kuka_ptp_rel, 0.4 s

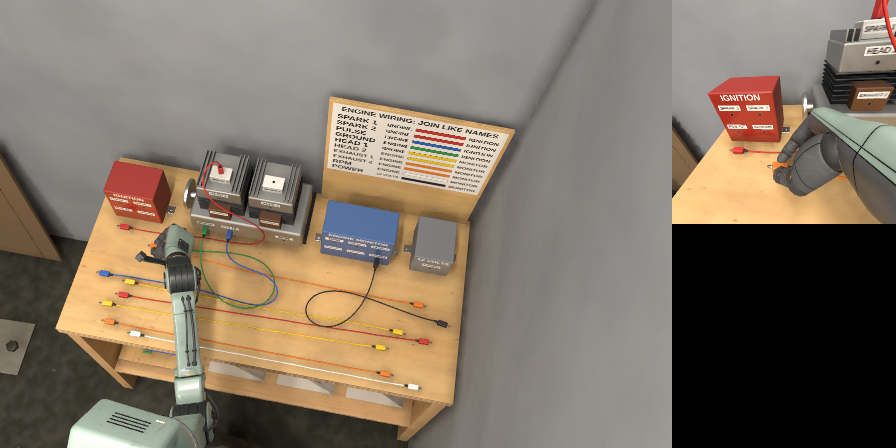R joints -25 14 99 10 -65 42, 623 351 62, 0 62 -78, 100 -5 -5, 0, tips 18 42 148, 22 68 150, 8 53 81, -14 49 73. Torso joints 588. Base. Camera 36 -247 1746, 43 8 -90, 30 -95 6

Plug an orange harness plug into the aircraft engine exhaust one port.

PTP_REL {A1 -8.78, A2 0.02, A3 17.23, A4 -25.77, A5 -19.64, A6 28.35}
SET_thumb({thumb_x 1.5, thumb_y 7.3, thumb_z -3.9})
SET_index({index_x 1.0, index_y -4.7, index_z -3.5})
SET_middle({middle_x 0.1, middle_y 0.7, middle_z -4.2})
SET_ring({ring_x 0.0, ring_y 1.1, ring_z -3.0})
